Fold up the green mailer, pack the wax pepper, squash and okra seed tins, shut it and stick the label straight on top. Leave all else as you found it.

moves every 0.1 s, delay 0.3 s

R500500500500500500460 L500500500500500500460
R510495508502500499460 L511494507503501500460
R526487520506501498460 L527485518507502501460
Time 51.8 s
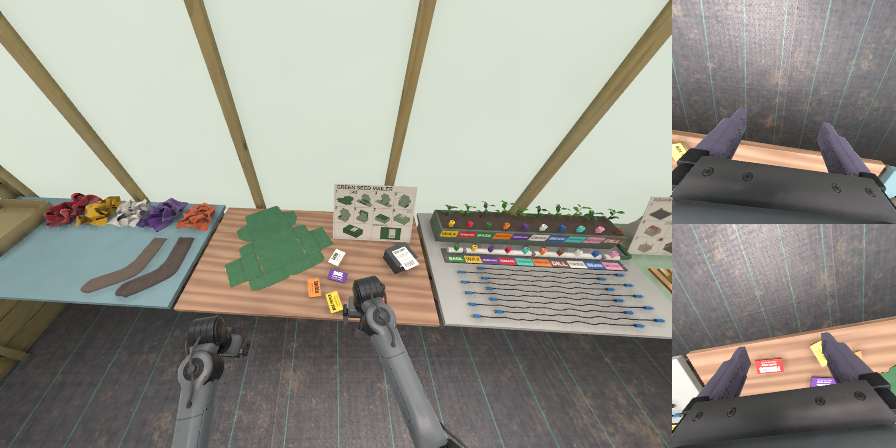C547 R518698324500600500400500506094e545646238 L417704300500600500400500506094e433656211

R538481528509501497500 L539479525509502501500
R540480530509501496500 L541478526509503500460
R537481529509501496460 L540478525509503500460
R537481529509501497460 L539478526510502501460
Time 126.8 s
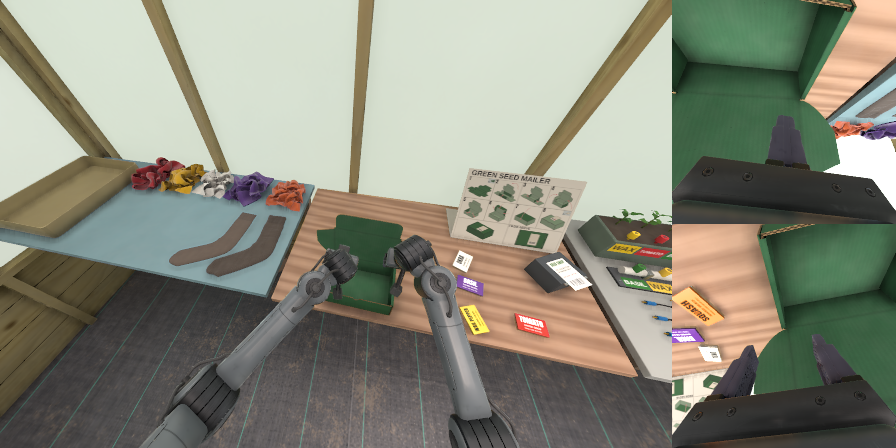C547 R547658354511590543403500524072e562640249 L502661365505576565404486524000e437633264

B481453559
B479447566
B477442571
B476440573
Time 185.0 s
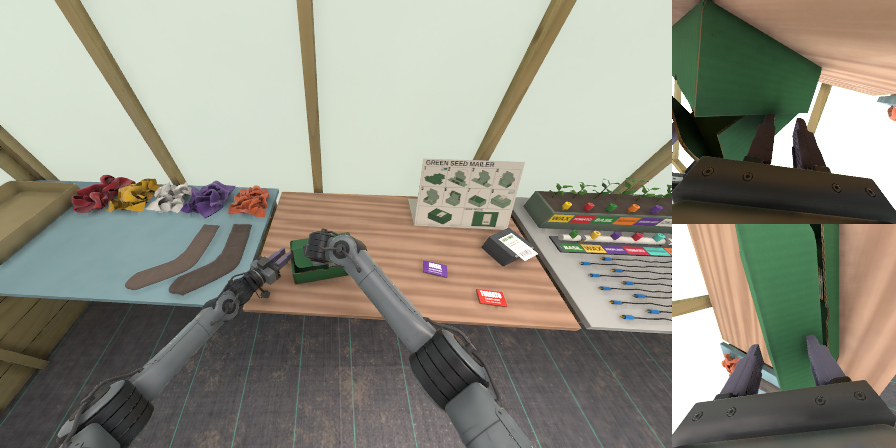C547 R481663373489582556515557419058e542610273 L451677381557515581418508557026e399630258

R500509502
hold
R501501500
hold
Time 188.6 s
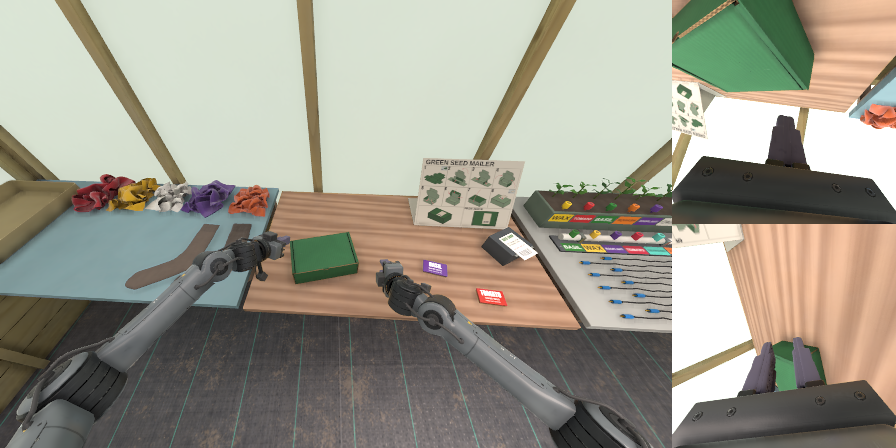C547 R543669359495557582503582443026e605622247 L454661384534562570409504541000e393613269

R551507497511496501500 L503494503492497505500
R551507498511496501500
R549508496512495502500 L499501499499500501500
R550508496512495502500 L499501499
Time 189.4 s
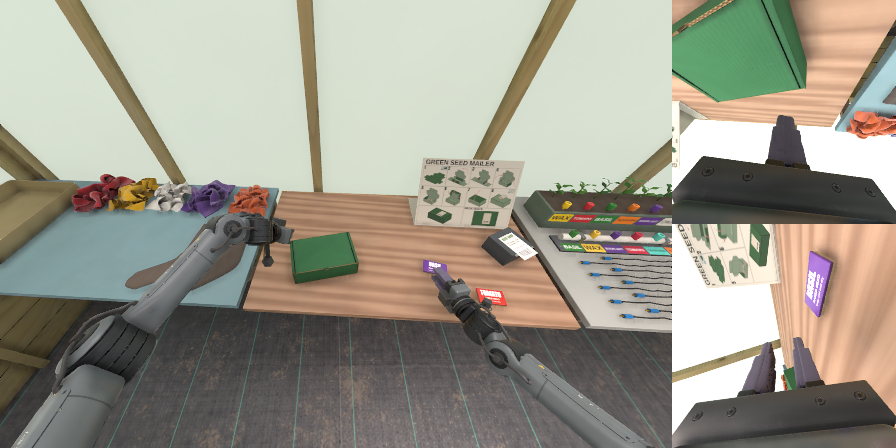C547 R589675357480525595504597476026e621618228 L456657386522577560406500534000e403606279

R527504497507497501500
R508501499
hold
hold
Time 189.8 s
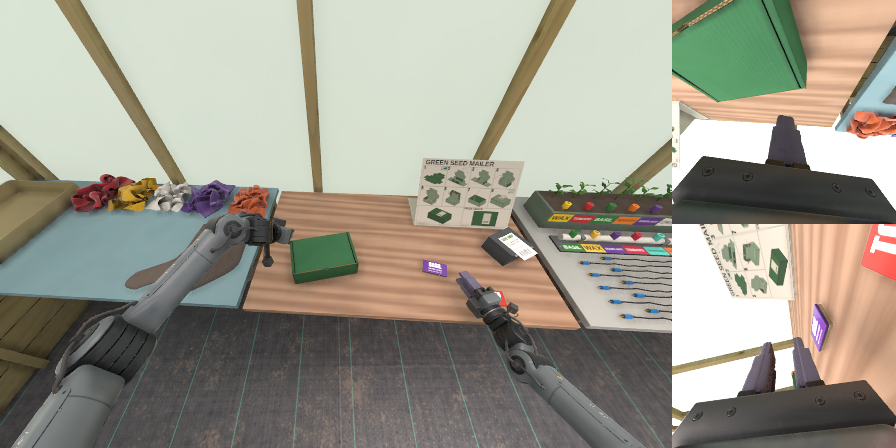C547 R608677355474510596503599490026e618622228 L456657386522577560406500534000e403606279

B500499500
B499495501
B499487503
B498477505
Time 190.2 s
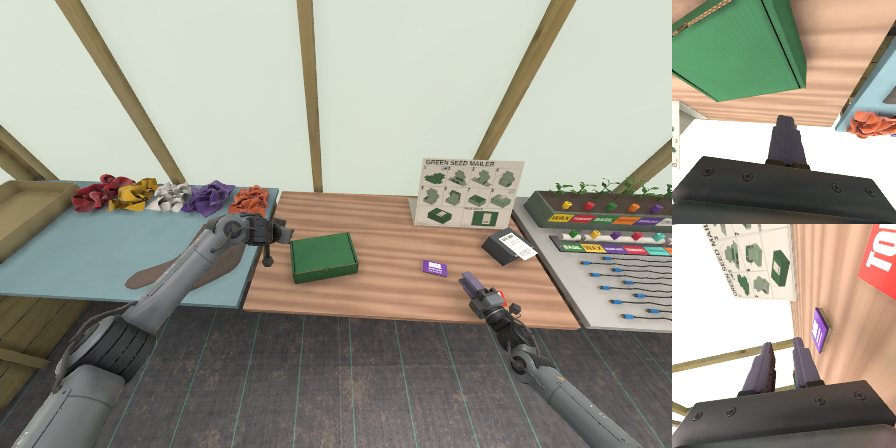C547 R608677355474510596503599490026e618622228 L456657386522577560406500534000e404606279

B498468507
B497460509
B496453511
B496447512
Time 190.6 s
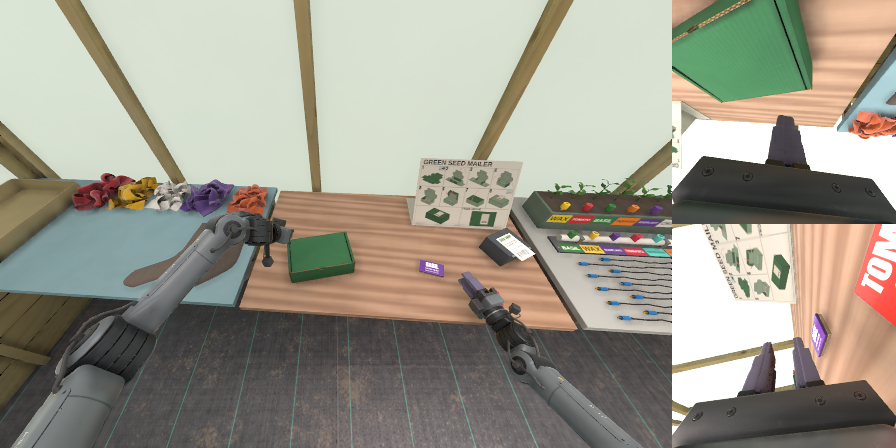C547 R607677355474510596502599490026e618622228 L456657386522577560406500534000e404606279

B496441513
B495437514
B495435515
B495433515
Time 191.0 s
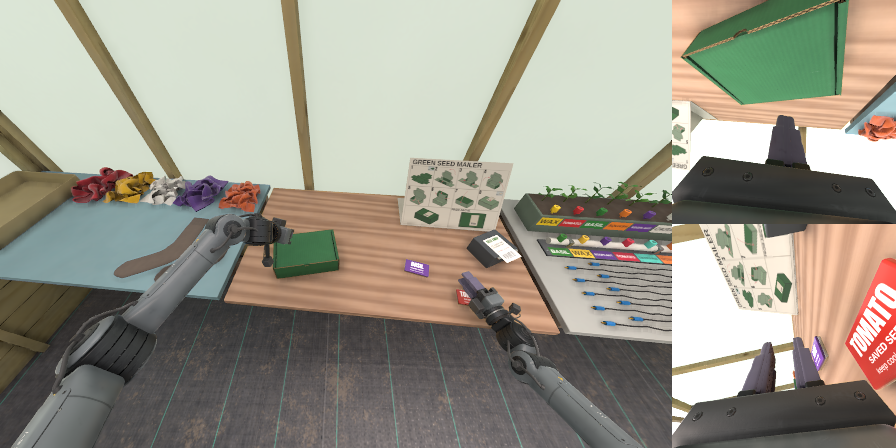C547 R608677355474510596502599490026e614622228 L456657386522577560406500534000e400606280

B495433515
B496435515
B496437514
B496441513
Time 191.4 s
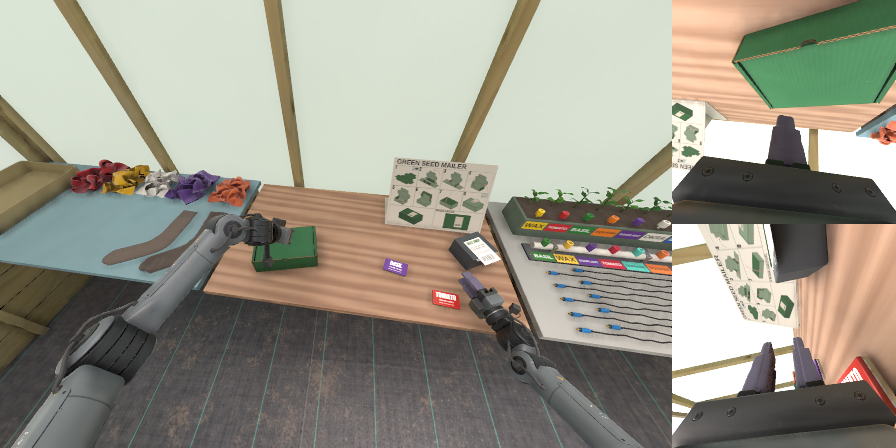C547 R608677355474510596503599490026e618622228 L456657386522577560406500534000e403606279

B496446512
B496452511
B496459509
B497467507
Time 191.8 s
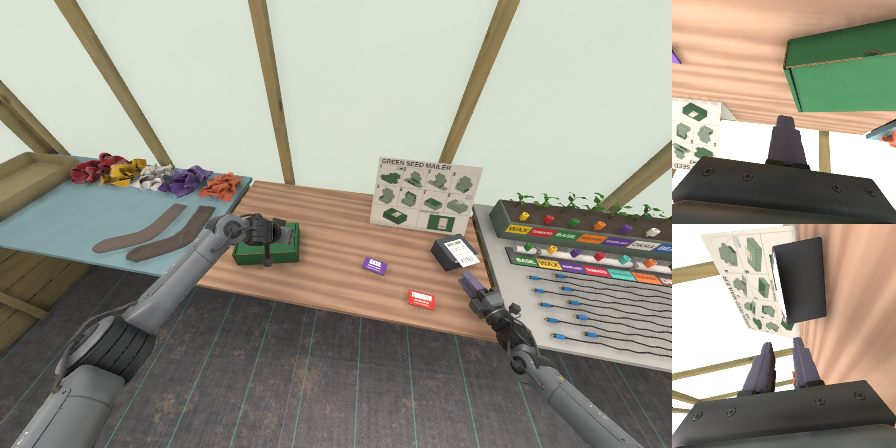C547 R608677355474510596503599490026e618622228 L456657386522577560406500534000e403606279

B498475506
B499484504
hold
hold
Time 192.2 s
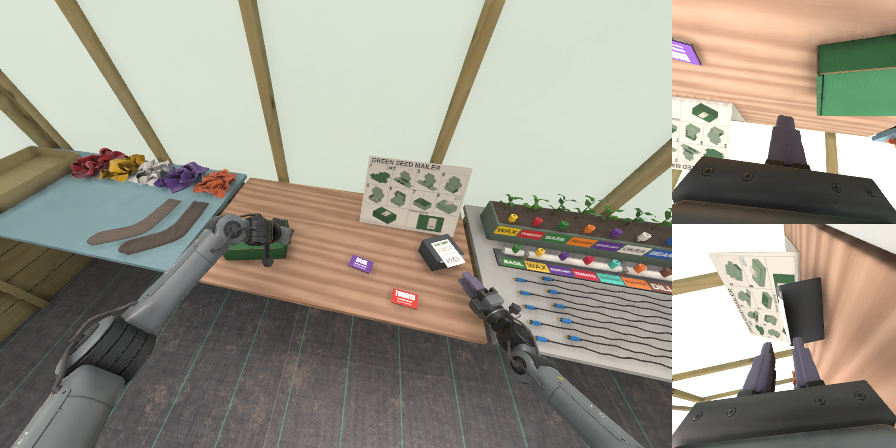C547 R608677355474510596503599490026e617622228 L456657386522577560406500534000e402606279

hold
L500500500
hold
hold
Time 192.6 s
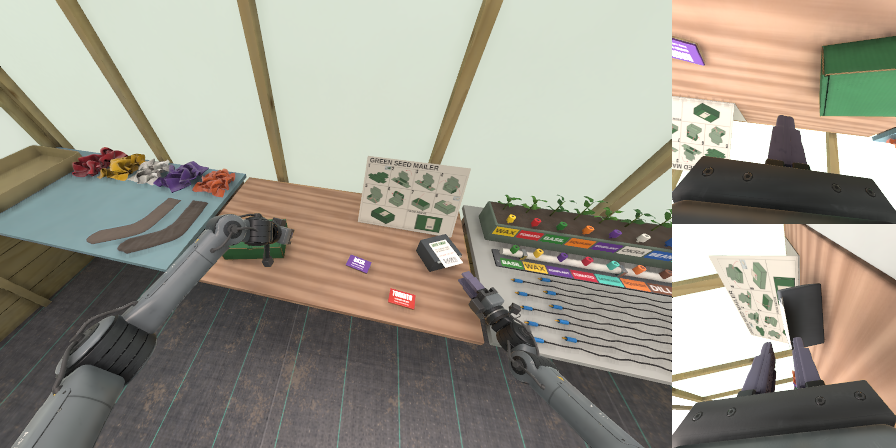C547 R607677355474510596502599490026e618622228 L456657386521577560406500534000e404606279

hold
hold
hold
R498504512
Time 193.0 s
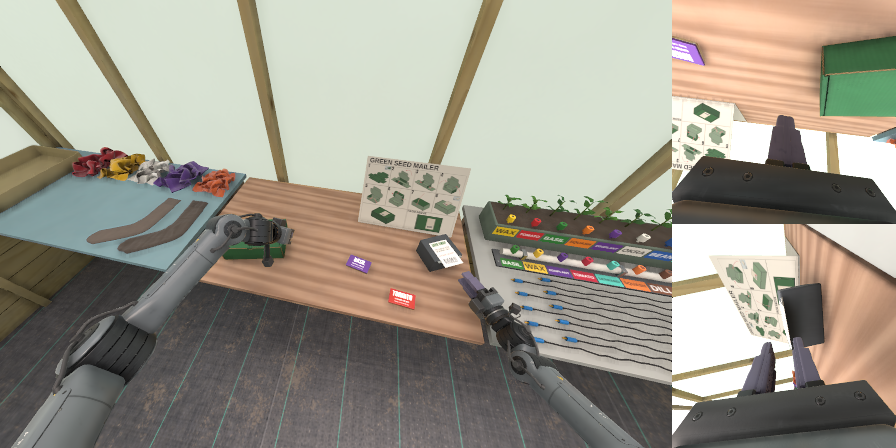C547 R608677355474510596503599490026e618622228 L456657386522577560406500534000e404606279

R496509525500499500500
R492507531
R492504529
R495502522
